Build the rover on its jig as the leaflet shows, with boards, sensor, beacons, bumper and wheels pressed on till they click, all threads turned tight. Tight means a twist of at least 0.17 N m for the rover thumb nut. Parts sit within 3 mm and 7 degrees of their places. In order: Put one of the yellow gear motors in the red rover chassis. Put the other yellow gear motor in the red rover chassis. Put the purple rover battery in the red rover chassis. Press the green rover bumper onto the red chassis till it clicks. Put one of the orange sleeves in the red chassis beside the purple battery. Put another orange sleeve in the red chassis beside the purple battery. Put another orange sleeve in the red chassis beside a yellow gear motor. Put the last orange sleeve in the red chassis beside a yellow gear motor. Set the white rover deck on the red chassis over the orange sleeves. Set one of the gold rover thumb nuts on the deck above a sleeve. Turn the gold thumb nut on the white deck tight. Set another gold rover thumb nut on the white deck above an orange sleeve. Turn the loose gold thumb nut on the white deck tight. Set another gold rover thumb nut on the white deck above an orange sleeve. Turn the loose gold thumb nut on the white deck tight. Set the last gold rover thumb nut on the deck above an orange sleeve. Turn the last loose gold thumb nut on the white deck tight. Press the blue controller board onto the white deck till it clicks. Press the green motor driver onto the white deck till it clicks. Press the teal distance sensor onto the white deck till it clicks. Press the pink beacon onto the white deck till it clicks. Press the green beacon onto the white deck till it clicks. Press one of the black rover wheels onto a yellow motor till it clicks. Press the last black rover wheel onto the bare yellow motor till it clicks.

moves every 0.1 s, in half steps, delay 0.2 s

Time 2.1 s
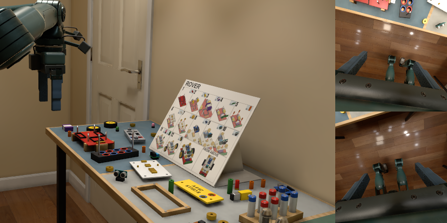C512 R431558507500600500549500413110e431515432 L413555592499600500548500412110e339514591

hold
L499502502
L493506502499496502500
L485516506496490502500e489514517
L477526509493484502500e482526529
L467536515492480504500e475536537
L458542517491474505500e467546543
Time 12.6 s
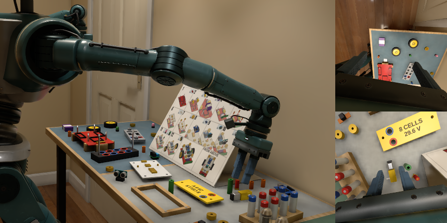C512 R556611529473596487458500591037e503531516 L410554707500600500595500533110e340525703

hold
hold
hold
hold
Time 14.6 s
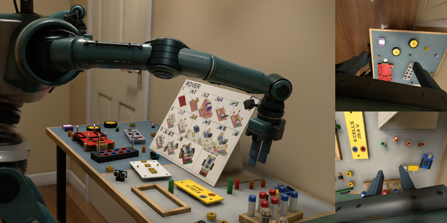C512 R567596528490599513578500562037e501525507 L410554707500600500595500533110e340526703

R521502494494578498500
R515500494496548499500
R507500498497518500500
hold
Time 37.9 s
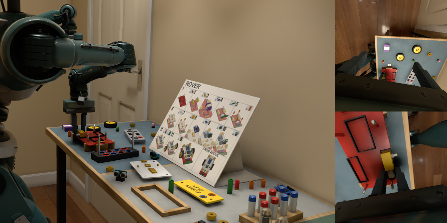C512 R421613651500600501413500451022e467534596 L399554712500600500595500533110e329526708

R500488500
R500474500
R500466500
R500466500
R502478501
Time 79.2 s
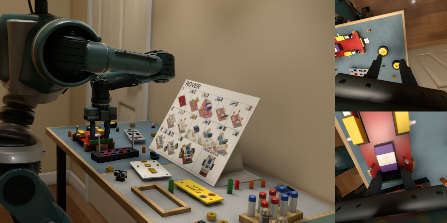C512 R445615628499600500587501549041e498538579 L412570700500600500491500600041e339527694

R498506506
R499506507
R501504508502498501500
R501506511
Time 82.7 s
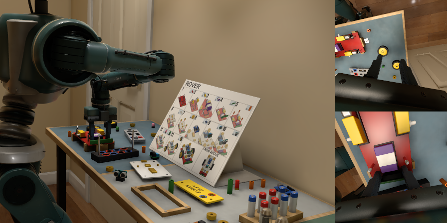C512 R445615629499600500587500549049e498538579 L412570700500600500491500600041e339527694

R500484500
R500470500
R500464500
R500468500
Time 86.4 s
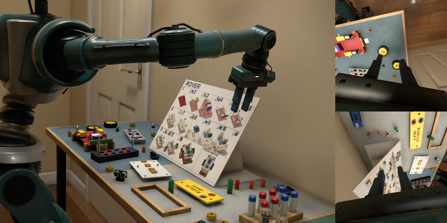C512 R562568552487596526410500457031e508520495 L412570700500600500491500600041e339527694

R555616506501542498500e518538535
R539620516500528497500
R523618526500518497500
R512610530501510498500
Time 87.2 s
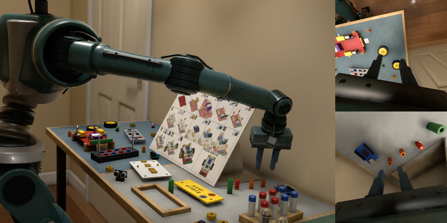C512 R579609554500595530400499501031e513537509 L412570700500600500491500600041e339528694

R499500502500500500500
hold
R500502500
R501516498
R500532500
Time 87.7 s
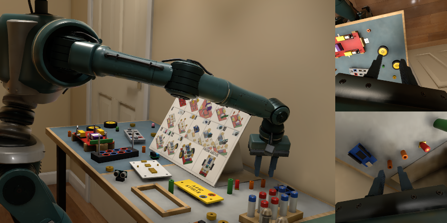C512 R579614556501596530400500502031e513539511 L412570700500600500491500600041e339528694

R500534500
R502524501500500500469
R500512500
R500504500
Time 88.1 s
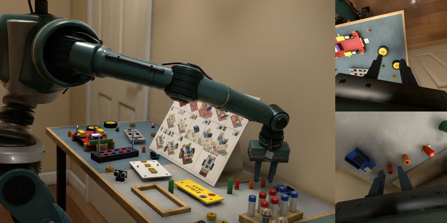C512 R579619556500596530400500502031e513542513 L412570700500600500491500600041e339528694

hold
hold
hold
hold
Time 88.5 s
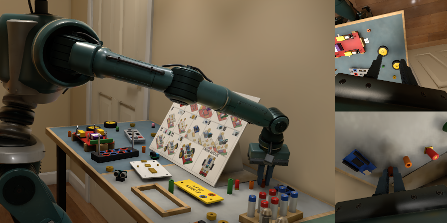C512 R580620556500596530400500501011e513543514 L412570700500600500491500600041e339528694

hold
R500468500
R502434501
R500402500500498500500
R494384498499496502500
R488374496500494500500e494436467 Le500502500
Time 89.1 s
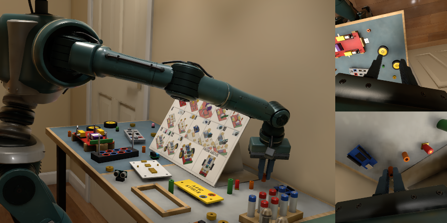C512 R580613556501596530400500502011e513539511 L412570700500600500491500600041e339528694

R478376495500490500500
R458384492502482501500
R436398487500472503500
R407436484499462502500
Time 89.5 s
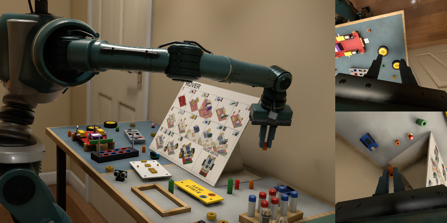C512 R577587555500596529400501497011e512526503 L412570700500600500491500600041e339528694

R384478491500452500500
R375504512502446501500
R376514533500446503500
R380520553500448503500e495498493
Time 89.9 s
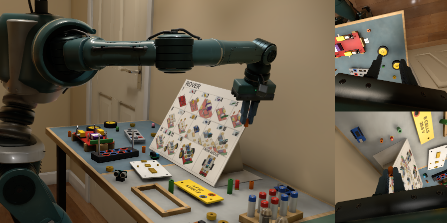C512 R559573553492596528404501471011e505521489 L412570700500600500491500600041e339528694

R388520566500450503500
R394520577502450501500
R401522582500452500500
R404522584500454500500
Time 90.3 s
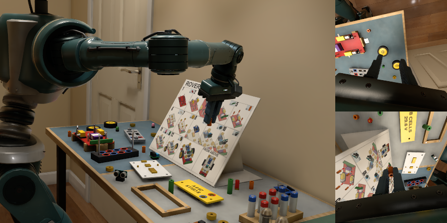C512 R533576562482596523423500437011e503522486 L412570700500600500491500600041e339528694

R405520585502454501500e536496573
R405522585502452501500e536496583
R405522583500450500500e534500594
R405522583500450500500e530502604
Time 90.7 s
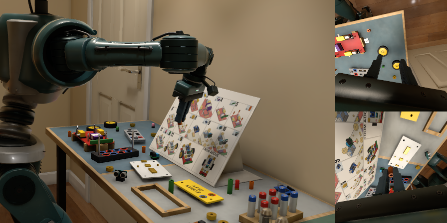C512 R512581580475596515449500414011e509522498 L412570700500600500491500600041e339528694

R406522581502450501500
R405522580502448501500
R406522581502446501500
R409524581500448500500
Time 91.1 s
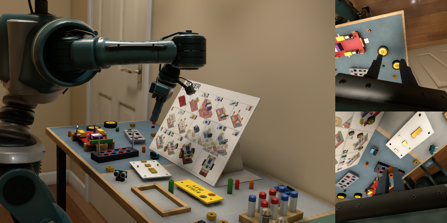C512 R489586600471596503490500401011e516523528 L412570700500600500491500600041e339528694

R409526581500450500500e478514632
R412530583500456500500
R414534585502462501500
R421538582503468500500
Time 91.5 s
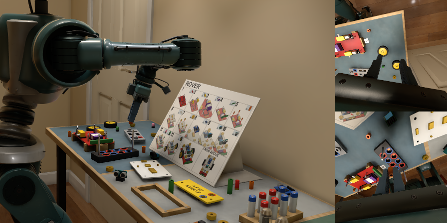C512 R471591615471596493524500403011e514526550 L412570700500600500491500600041e339528694

R430538577503478500500
R447534563500488500500
R466526545500494500500
R486514524
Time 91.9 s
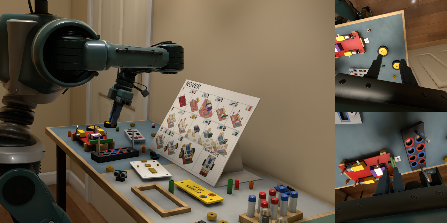C512 R452599634474595486548500412011e500533578 L412570700500600500491500600041e339528694

hold
R500500500
hold
R500502500
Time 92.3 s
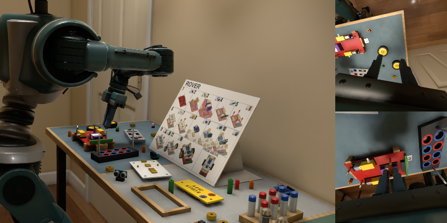C512 R449602639474595486549500413011e497535581 L412570700500600500491500600041e339528694

R500506500
R500510497
R500510497
R500510500
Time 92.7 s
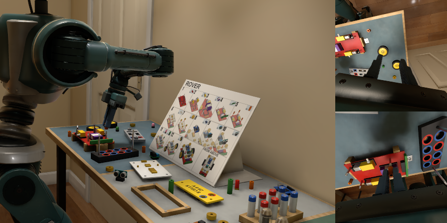C512 R449603639474595486549500413011e497535581 L412570700500600500491500600041e339528694

R500510500
R500510500
R500506500
hold
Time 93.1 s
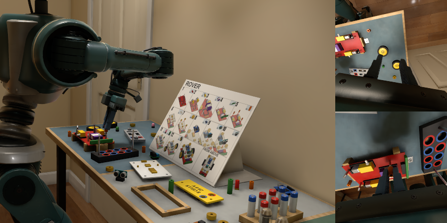C512 R449605638474595486549500413011e497536581 L412570700500600500491500600041e339528694

hold
R502504501499500504500
R502506501497500507500
R500506500495500496500
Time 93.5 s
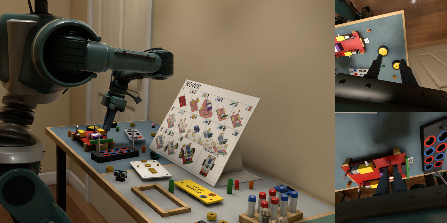C512 R449605638474595486549501413011e497537581 L412570700500600500491500600041e339528694

R497506500499500486500
R497506497508500491500
R500504497515500504500
R501508498507500508500
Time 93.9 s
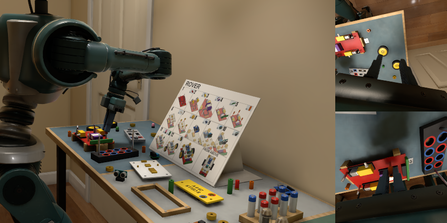C512 R449607639477596484549498413011e496537582 L412570700500600500491500600041e339528694

R502512501493500505500
R500518503492500501500
R500522500
R500518500501500498500
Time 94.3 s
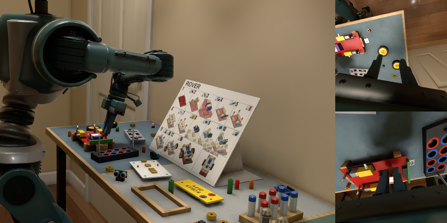C512 R449609638473595486549501413011e497538580 L412570700500600500491500600041e339528694

R500512500
R500506500
hold
hold
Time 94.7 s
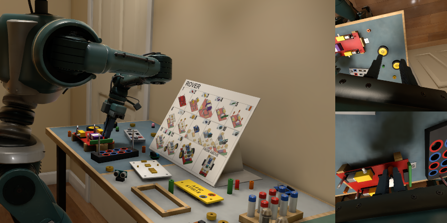C512 R449612638474596486549501413011e496540581 L412570700500600500491500600041e339528694

R500500500500500500510
R500500500500500500508
hold
hold
R500490500
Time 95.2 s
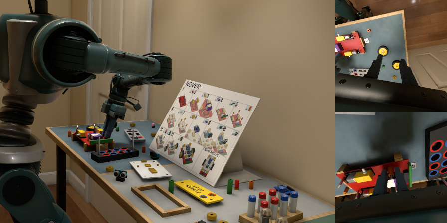C512 R449613639474596486549501413019e496540581 L412570700500600500491500600041e339528694

R500474500
R500464500
R500464500
R500474500e503480500
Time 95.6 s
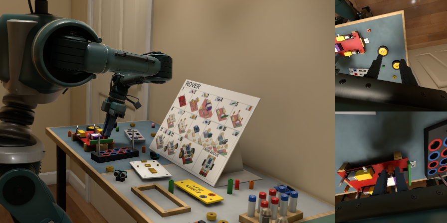C512 R449610638474596486549501413019e497539581 L412570700500600500491500600041e339528694

R500488500e499484504
Re500498500
hold
hold
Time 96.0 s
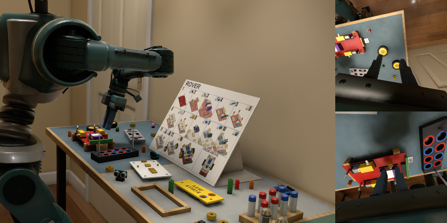C512 R449604638474596486549501413019e497535581 L412570700500600500491500600041e339528694

R517492473500502500500
R537484445499508502512
R557478417497518503500
R565478401499526504500
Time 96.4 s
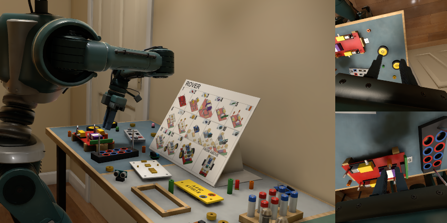C512 R450604636474596486549501413019e499535579 L412570700500600500491500600041e339528694

R568482393498536506500e560478368
R570486392497544507500 Le502500501
R570488392497548510500
R571490393498548509500
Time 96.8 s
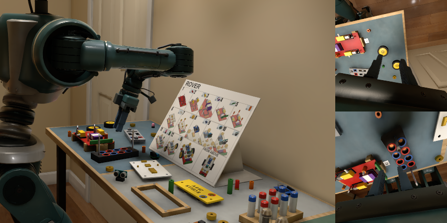C512 R463600617469595491531501405031e512531555 L412570700500600500491500600041e339528694

R574492393497546510500
R576490397498544512500
R577488398501544511500
R580488400501542511500
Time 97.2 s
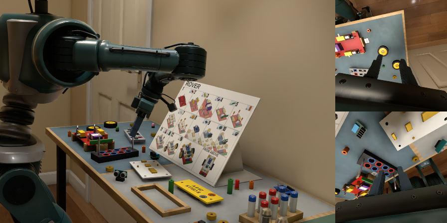C512 R479597594461592502496501400031e516529521 L412570700500600500491500600041e339528694

R586490403501540511500
R591492406504540511500e444492404
R596496413504544511500
R603500421505546509500
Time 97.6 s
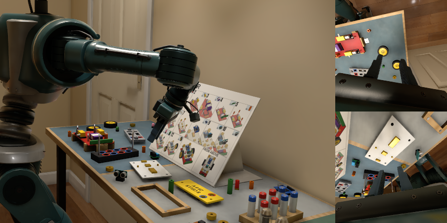C512 R496595572456588517465501406031e506530491 L412570700500600500491500600041e339528694

R609508429505546509500
R612512434505548507500
R618516443505550507500
R624522451506550505500
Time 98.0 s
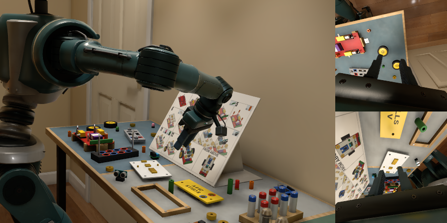C512 R518595555458584535436500423031e496530478 L412570700500600500491500600041e339528694

R628532469506546502500
R627542489504542501500
R617550515503532503500e554528582
R602554533502520501500
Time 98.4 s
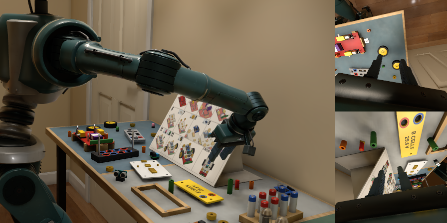C512 R545599544471580552413500451031e498532480 L412570700500600500491500600041e339528694

R575548540501510498500
R549538537
R524522524
hold
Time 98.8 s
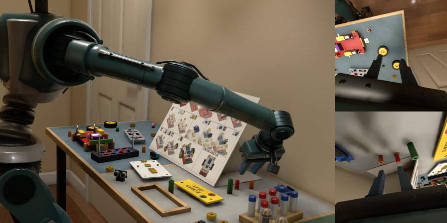C512 R567611549479578559406500467031e511542504 L413570700500600500491500600041e339528694

hold
hold
R500518503
R502532504500502500500
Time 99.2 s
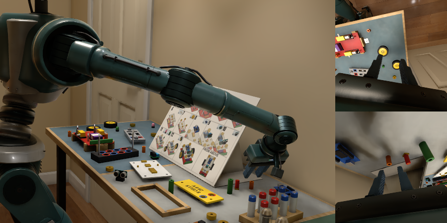C512 R569612551480578559406500467031e511543506 L412570700500600500491500600041e339528694

R499534504
R500526500500500500469
R500514500
hold
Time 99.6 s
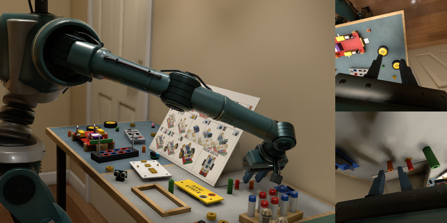C512 R569618552480578559405500468031e511546509 L412570700500600500491500600041e339528694

hold
R499500502
hold
hold
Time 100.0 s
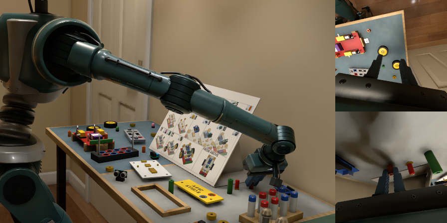C512 R569619552480578559405500467012e511548511 L412570700500600500491500600041e339528694

hold
R500468500
R498430499
R491396498498498499500
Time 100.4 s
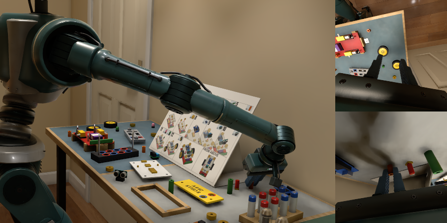C512 R569617552480578559405500467012e511546509 L412570700500600500491500600041e339528694

R483380499500494500500
R468372498502488501500
R450378498502482501500e479440450 Le499500502
R423398497499472502500
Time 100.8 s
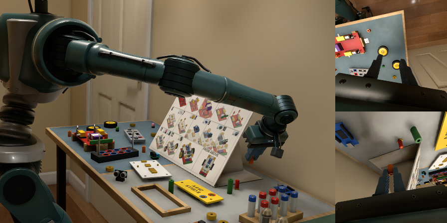C512 R567596552479579558406501465012e509536499 L412570700500600500491500600041e339528694

R397426497499462502500
R376466498502454501500
R365498502502448501500
R364516516500448503500
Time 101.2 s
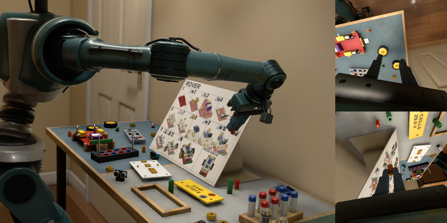C512 R549576551467579551417501445012e503526487 L412570700500600500491500600041e339528694

R368520533500450503500
R377522550500452503500
R385520566502454501500e525498530 Le499500502
R395520582502460501500e538496554
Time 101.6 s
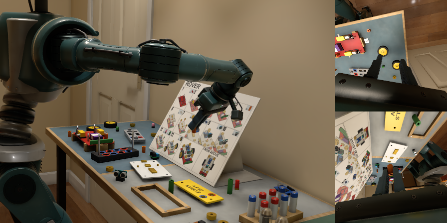C512 R520579555450579535443500418012e498526480 L412570700500600500491500600041e339528694

R404520590500464500500e547496572
R409520591500464500500 Le499498502
R410518592502462501500
R409520591502462501500
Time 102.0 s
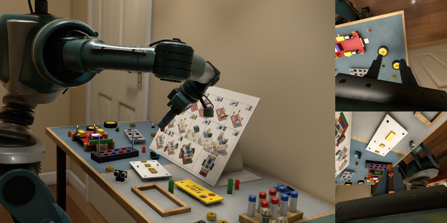C512 R498584573442579519470500405012e505526490 L412570700500600500491500600041e339529694

R406524591500462500500
R404522587500460500500
R405522583502458501500
R403524581502458501500e498516645
